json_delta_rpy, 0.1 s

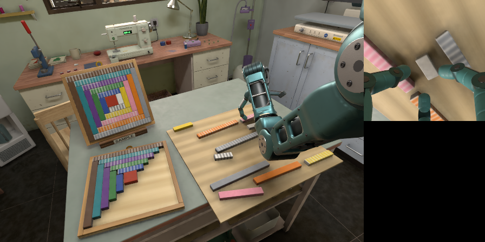R 424 -326 61, 0 0 -100, -14 99 0, 46, tips 0 -31 152, 27 16 152, -27 16 152. Base. Camera 73 330 583, 64 -48 -60, -64 -76 -7

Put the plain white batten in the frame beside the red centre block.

{"arm": {"position": {"x": 0.2, "y": -0.2, "z": -9.4}}}
